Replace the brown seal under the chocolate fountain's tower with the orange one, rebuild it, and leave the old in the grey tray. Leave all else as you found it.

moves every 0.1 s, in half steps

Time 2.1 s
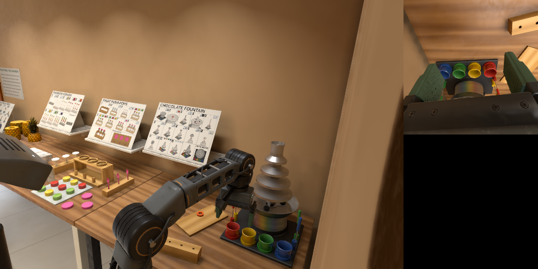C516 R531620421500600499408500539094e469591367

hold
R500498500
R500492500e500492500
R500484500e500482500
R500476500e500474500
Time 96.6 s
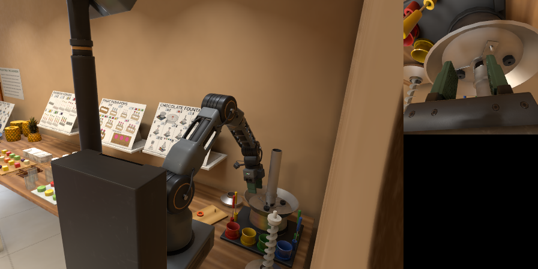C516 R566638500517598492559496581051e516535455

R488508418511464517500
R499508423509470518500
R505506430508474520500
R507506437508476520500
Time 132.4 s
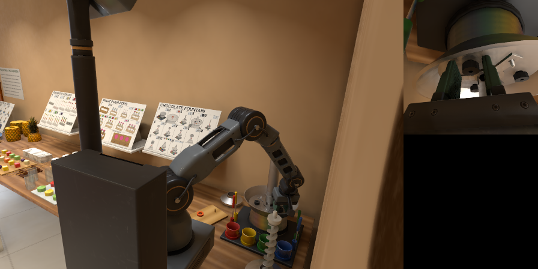C516 R591650484497595531400500490036e537545441

R499480496498500499500
R495460490494496500531
R483456475482484498500
R470466464470472496500
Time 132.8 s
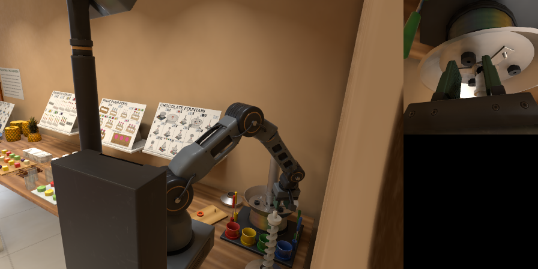C516 R589644481496597525401500486037e534540439

R459474454460464494500
R452478449456460493500
R451482453455460491500
R454486461453458488500
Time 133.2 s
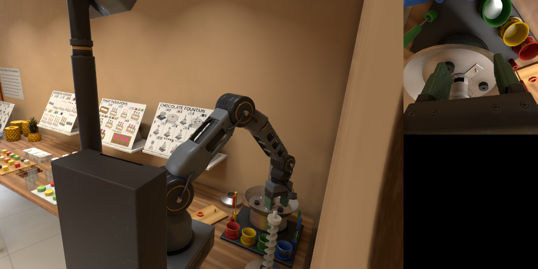C516 R580639471499600494409497459067e526533440

R461488478455458482500
R468490493459458477500
R476490509466458471500
R481488517471458467500
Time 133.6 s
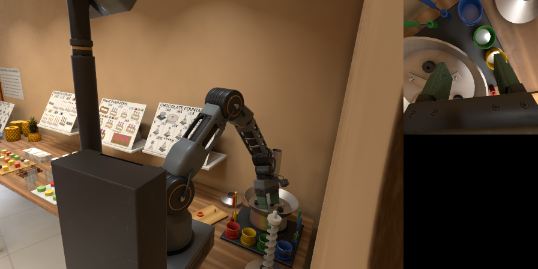C516 R573637469521593469425495435067e518530445

R485484526475456462500
R486480533480456461500
R487478542483456462500
R490476547484456461500
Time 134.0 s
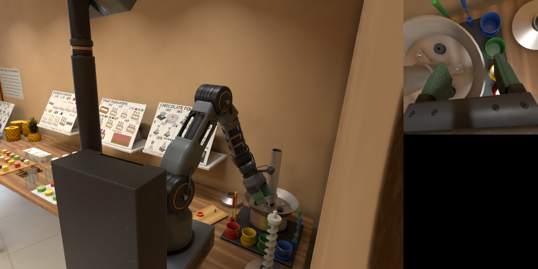C516 R570633476556576468449502414067e510528450

R494474553487454459500
R497474558487454459500
R499474559488454460500
R499476557490454461500
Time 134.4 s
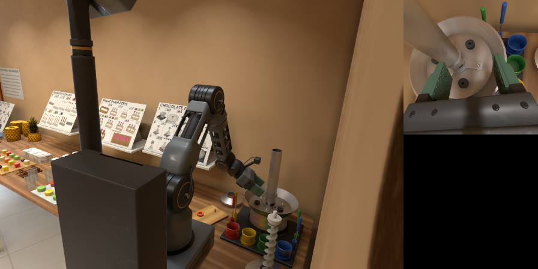C516 R569627488584553486481503402067e505529455

R503482546493460466500
R510492533495468473500
R523504521497480484500
R531514509498490493500
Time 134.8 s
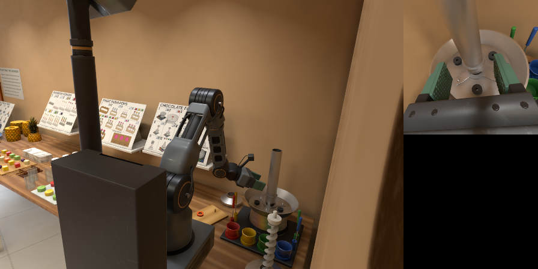C516 R571625495593535505505500400067e506533459

R523510502
R508504501
hold
hold
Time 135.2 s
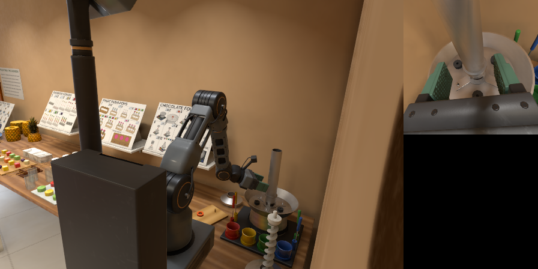C516 R574627496594534507507500400067e508534459

R515506501
R529510502
R540516501
R544518501
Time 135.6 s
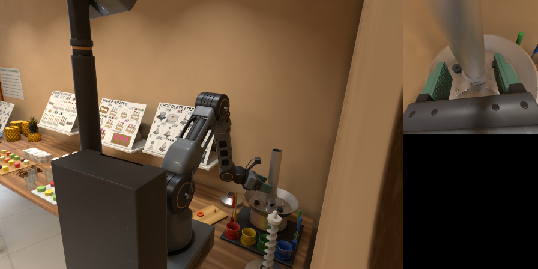C516 R579629496594534506507500400067e511537460

R540516501
R529510502
R515506501
hold
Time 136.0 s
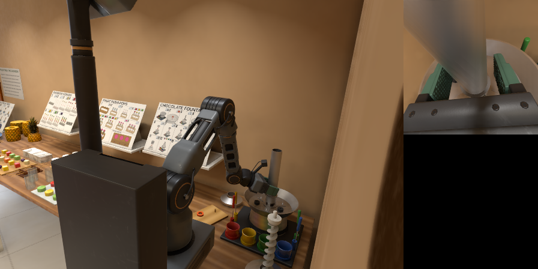C516 R586631496594534506507500400067e516540460

hold
R500500500500500500469
hold
hold
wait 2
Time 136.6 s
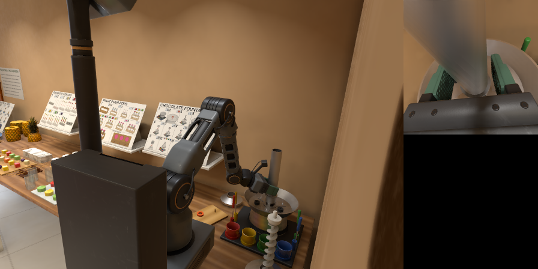C516 R586631496594534507507500400055e516540461

hold
hold
hold
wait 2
R500488500500500500490
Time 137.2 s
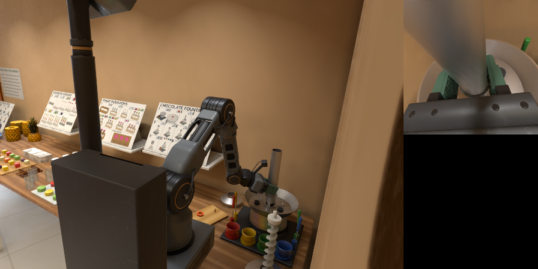C516 R586631496594534507507500400043e516540461

R500472500
R500454500
R497444501
R493444508501496498500
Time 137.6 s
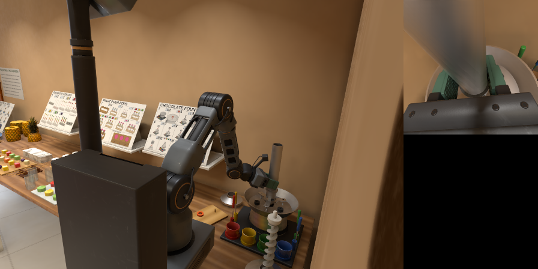C516 R586623496594535507507500400043e513534457

R487454519501492498500
R471474541501482498500
R455488563501474498500
R438494580500468500500
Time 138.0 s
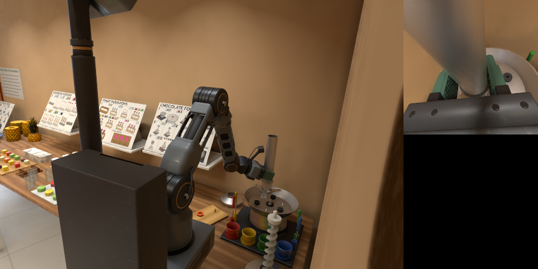C516 R580617504592534518519500402043e508531455

R424492592500464500500
R412490590503462499500
R402490582503462499500
R391494564500462500500
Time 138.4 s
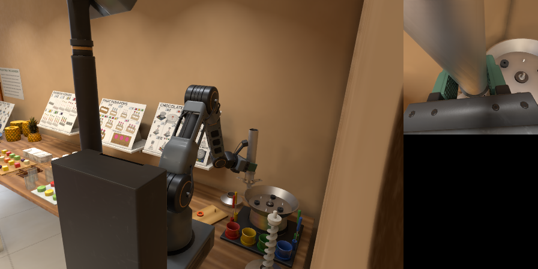C516 R562616523585533542544501410043e500530458

R383504544500462500500
R387528514502466501500
R398554490502472501500
R412576474499482502500
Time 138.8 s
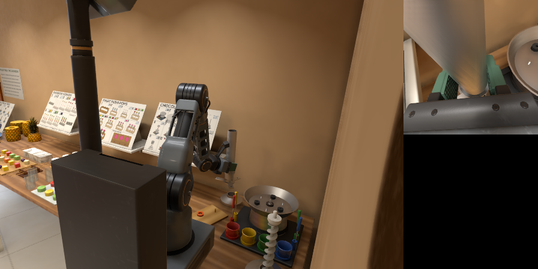C516 R538621527572533561565501424043e493529460

R419588470497488501500
R417588476496490499500
R410580490498490499500
R400560514498490499500
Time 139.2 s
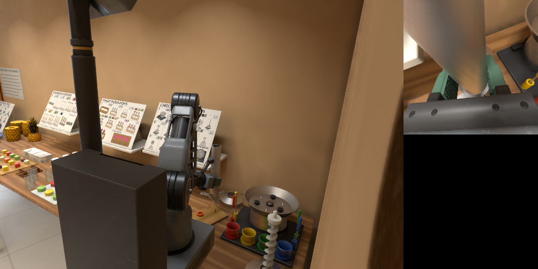C516 R520639523567534567571500429043e485540472

R394544537497486501500
R390530549499484502500
R392524549500484500500
R401518542500486500500
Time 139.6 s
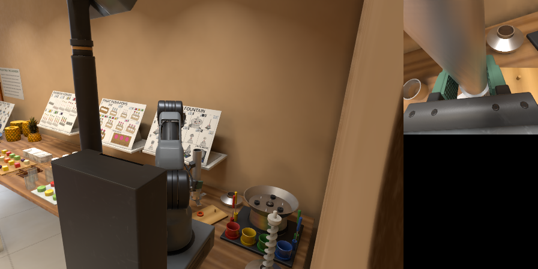C516 R497647532559534573578499437043e470547477

R415516532500488500500
R440524520502492501500
R464534511502496501500
R486540504
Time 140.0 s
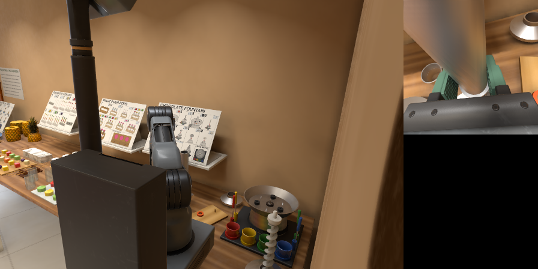C516 R483653537555534576581500442043e462554479

R496540501
R501526498
hold
hold
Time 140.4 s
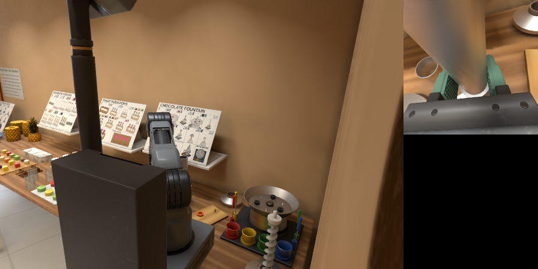C516 R483658537555534576581500442043e461559481

hold
hold
R500500500
R500504500
R498508499
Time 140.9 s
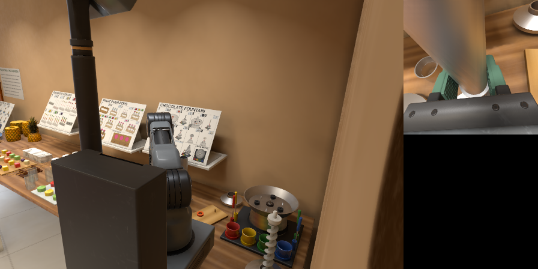C516 R483659537555534576581500442043e461559481

R498508499500498500500
R500508500
R502508501
R500498500
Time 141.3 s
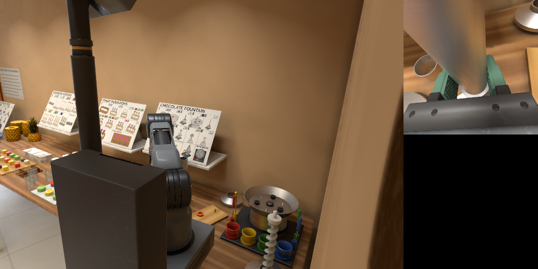C516 R483660537554534577582500442043e461560482

hold
hold
R501498498
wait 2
R500500500500500500523
hold
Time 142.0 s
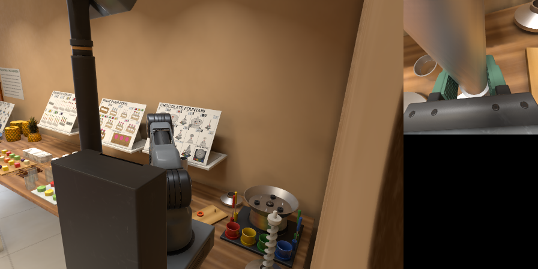C516 R483660537554534577582500442043e461560482

hold
hold
hold
hold
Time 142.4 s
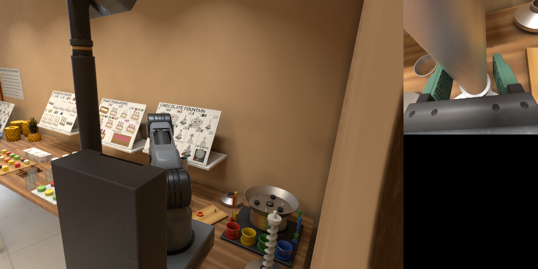C516 R483660537554534577582500442066e460560482

hold
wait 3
R491492484
R478484467500502500482
R471478450499504502500
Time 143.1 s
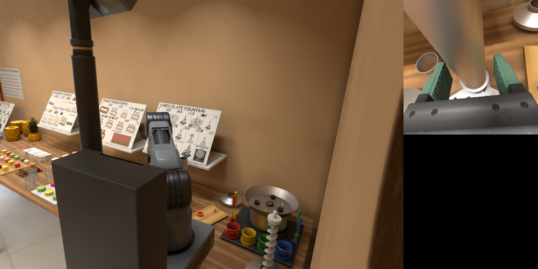C516 R480658533554534577581500442066e458558480

R476478441496510505500
R505480432490524509500
R539484431487538514500
R573484441487548519500
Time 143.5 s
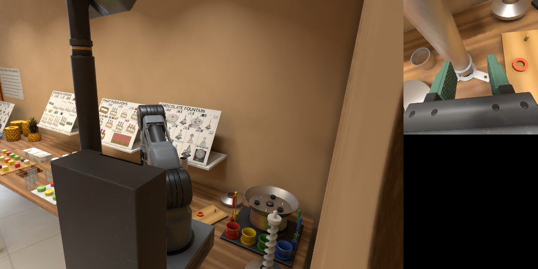C516 R481654520563542565571501430048e455550474

R596482455489554519500
R614478472491558520500
R620474484495558521500
R622470491499558521500
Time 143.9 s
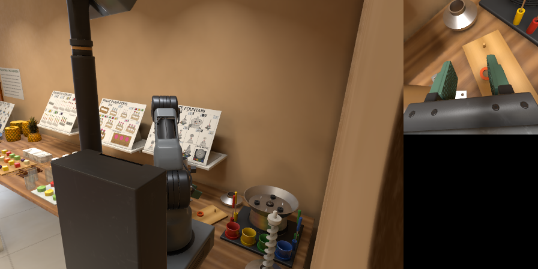C516 R503649513576556534538505407048e470541472

R620466495504558520500
R618458496507556522500
R613454499510554520500
R611452504511550518500
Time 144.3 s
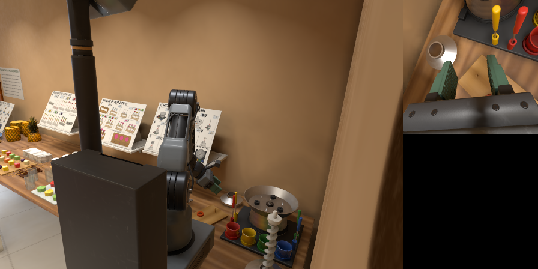C516 R528641512574567505496512401048e486535467

R611454511511542518500
R615466510509532516500
R617480505506524513500
R615500485503518516500
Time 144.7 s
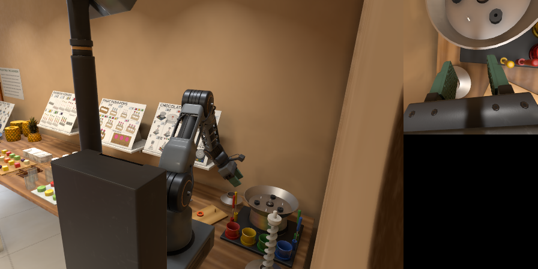C516 R552634514565576491469515406048e500535464

R610518464500516519500
R602524444503520527500
R592524435507526536500
R579510436509526541500
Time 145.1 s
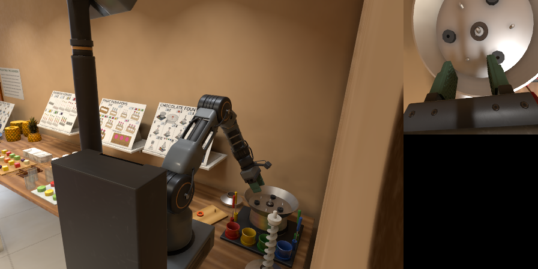C516 R574638504546587484452509413048e515539460

R564500444511522542500
R543496462511516536500
R522500478510510527500
R510516491505506517500
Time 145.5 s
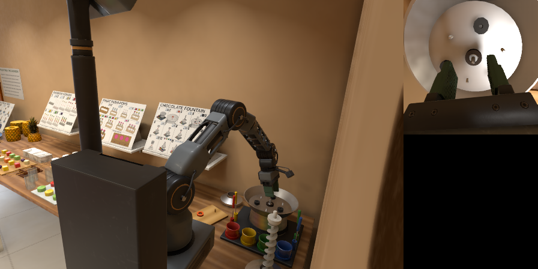C516 R584638495520597487440501420048e525541454

R504530495
R501524498
hold
hold
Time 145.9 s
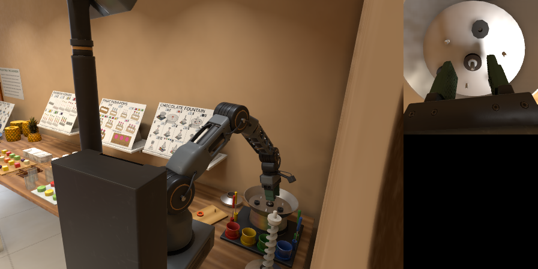C516 R585642495517598487439500421048e527544455

hold
R500520500
R501540498
R501546498
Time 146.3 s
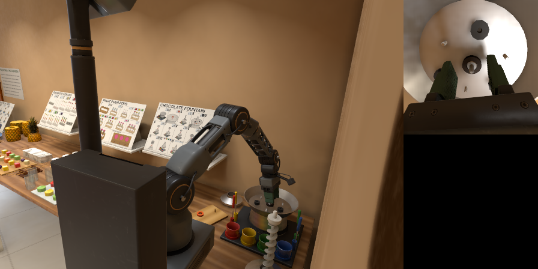C516 R585647494517598487439500421048e528546456

R500534500
R500520500
hold
hold
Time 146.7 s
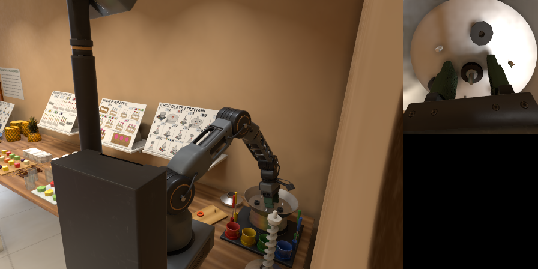C516 R585651494517598487439500421048e529548457

R498498499500500500482
hold
R500500500
hold
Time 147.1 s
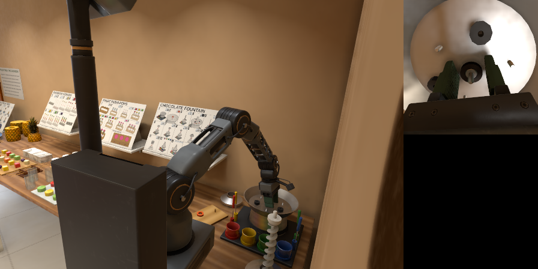C516 R585651494517598487439500421038e529548457

hold
hold
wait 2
R500488500
R500472500
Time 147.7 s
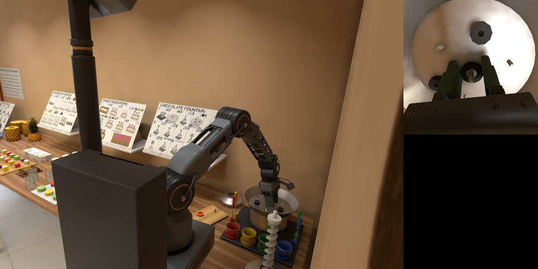C516 R585650494517598487439500421033e529548456

R499450502502502501500
R494440504
R477450517504506501500
R457468534508510503500
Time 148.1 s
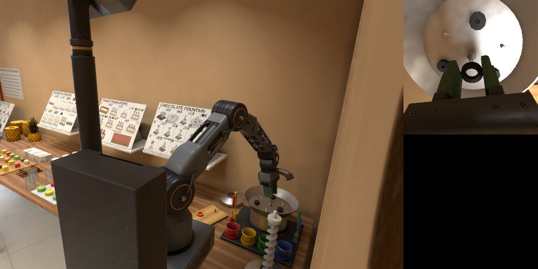C516 R581639497516598489436502423033e525542454

R430478554513514506500
R411484569514518507500
R397490572514520507500
R389498570514520509500
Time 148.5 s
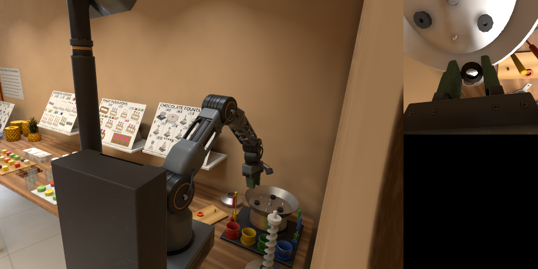C516 R562636511510599497427506432033e517537457

R386514556511522510500
R383530540509526510500
R384546517505528510500
R384556498500530513500
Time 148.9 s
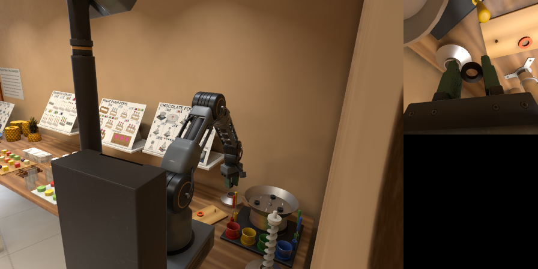C516 R537643517503600501415503448033e508536461

R386562482494532511500
R386562473490534509500
R384556468489536509500
R381550470487536508500
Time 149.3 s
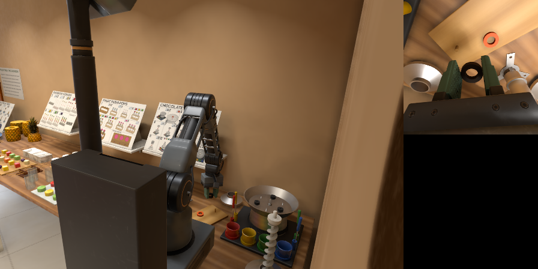C516 R513656511497600494404495472033e500537467

R380538473488534504500
R378528475489534502500
R374520471492532499500
R375512469492532497500
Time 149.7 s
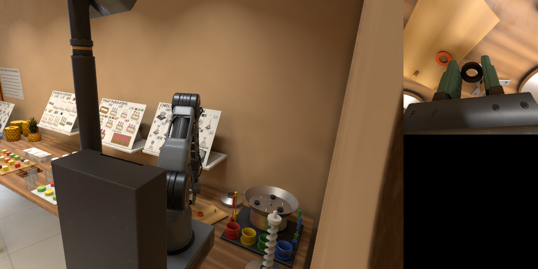C516 R487661505495599488400494496033e488538470

R376506466491530497500
R376504461488528498500
R377504457488528498500
R378502456492528497500
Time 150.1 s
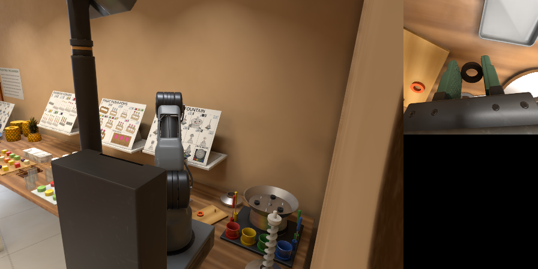C516 R464662498495598482401497515033e472538470

R387500454494528498500
R398500458496526499500
R426504468498522499500
R450512479500518500500
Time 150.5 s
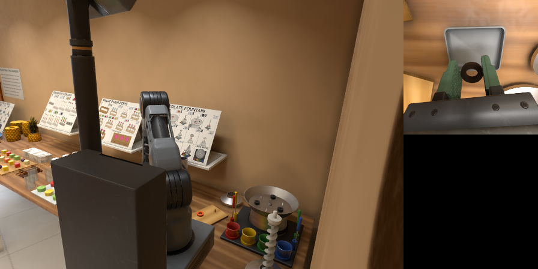C516 R442663489493598481406501535033e459537466

R474526491499512502500
R490534499
R500524500
hold
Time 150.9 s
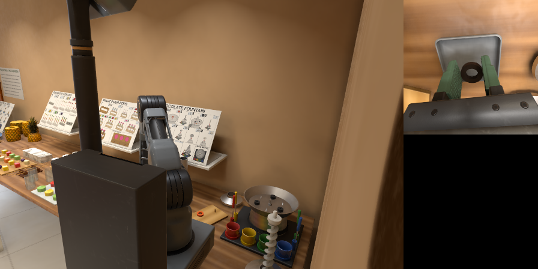C516 R440669488492598480408500539033e456541469

R500500500
hold
hold
hold
R505520493
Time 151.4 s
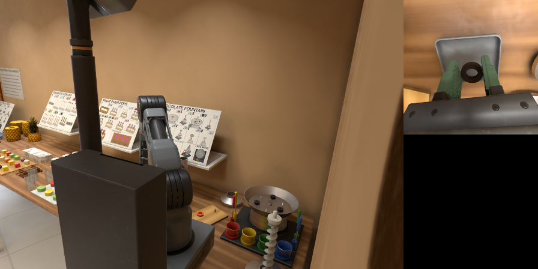C516 R440669488492598480408500539033e456541469

R506538489
R505546491
R501542496
R501526498
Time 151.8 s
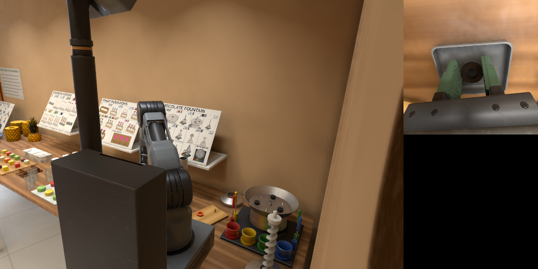C516 R441677486492598480408500539033e455548473

hold
hold
R500500500
hold
R500504500
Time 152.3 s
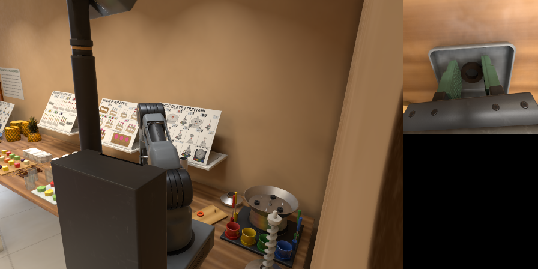C516 R441679486492598480408500539033e454549474

R501508498503500499500
R500500500500500500500
hold
hold
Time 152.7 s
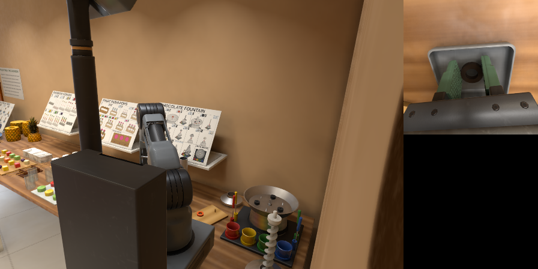C516 R440679486492598481408500539033e454549474

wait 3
R500500500500500500511
R500498500
R500496500
hold
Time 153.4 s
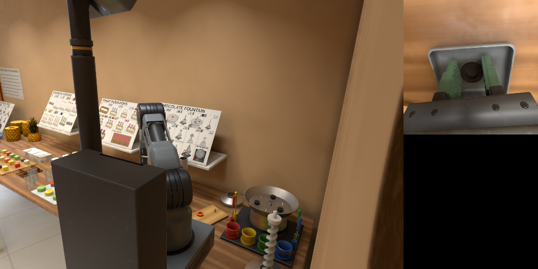C516 R440679486492598481408500539034e454549473

hold
hold
R501478498
R503454499503500499510
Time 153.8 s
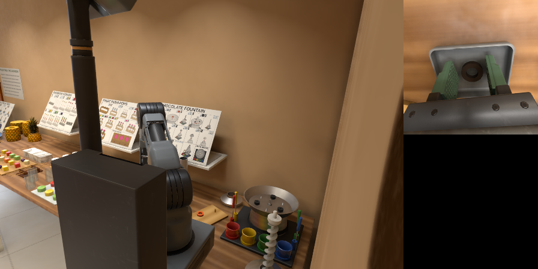C516 R440677486492598480408500539044e455547473

R506446502502494501500
R515452505500488500500
R542470514498478499500
R568486524500466500500
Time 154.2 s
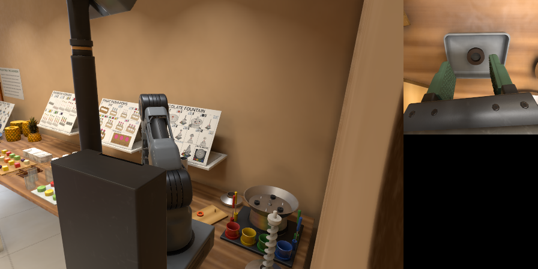C516 R445667487494598480405500530054e459540468

R596494533499456502500
R613494539499450502500
R623494541500450500500
R623494541501450498500
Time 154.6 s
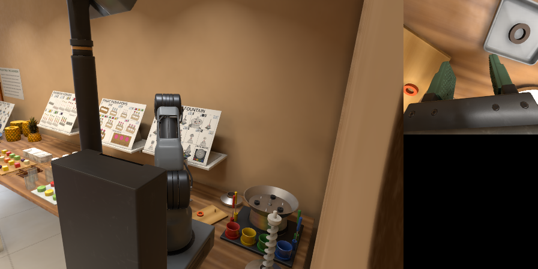C516 R467666495499598479400498496054e472540472

R625494541503450499500
R626494539503450499500
R620494537501450496500
R608494535501452496500
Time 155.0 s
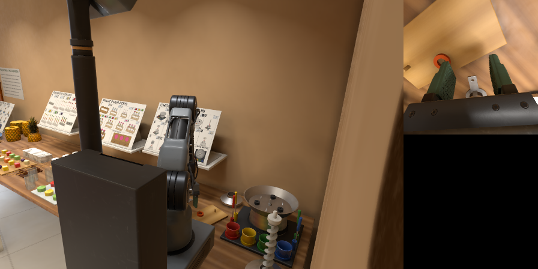C516 R493664504506598481408498461054e486541473

R583498529501460496500
R559504520501468496500
R530520510501480498500
R511532504
